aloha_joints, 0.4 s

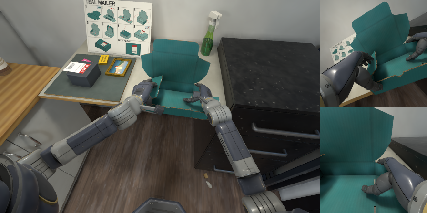R joints 27 24 -49 83 6 -34 58, 633 -68 919, 42 56 -71, 90 -34 27, 65, tips 28 8 124, 21 89 125, 4 87 125, -12 83 122, -27 87 110. L joints 57 43 -94 111 -4 -54 65, 541 102 979, 46 -22 -86, -88 -3 -47, 84, tips 14 2 124, 20 -100 125, 4 -94 125, -12 -92 121, -28 -94 108. Torso joints 621. Base. Head 8 52. Camera 105 11 1476, 61 9 -79, 14 -99 0
[0.991, 0.743, -1.649, 1.943, -0.071, -0.949, 1.137, 0.87, 0.014, 0.002, 0.124, 0.020, -0.100, 0.125, 0.004, -0.094, 0.125, -0.012, -0.092, 0.121, -0.028, -0.094, 0.108, 0.472, 0.421, -0.857, 1.447, 0.113, -0.586, 1.007, 0.68, 0.028, 0.008, 0.124, 0.021, 0.089, 0.125, 0.004, 0.087, 0.125, -0.012, 0.083, 0.122, -0.027, 0.087, 0.110, 0.621, 0.000, 0.000, 0.000, 0.139, 0.906]

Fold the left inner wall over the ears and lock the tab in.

[0.975, 1.026, -1.679, 1.866, 0.345, -0.778, 0.957, 0.85, 0.015, 0.001, 0.124, 0.021, -0.098, 0.125, 0.004, -0.093, 0.125, -0.012, -0.091, 0.121, -0.028, -0.093, 0.108, 0.466, 0.417, -0.858, 1.427, 0.092, -0.574, 1.006, 0.70, 0.015, 0.006, 0.125, 0.021, 0.088, 0.125, 0.004, 0.087, 0.125, -0.013, 0.083, 0.122, -0.028, 0.090, 0.108, 0.620, 0.000, 0.000, 0.000, 0.137, 0.906]
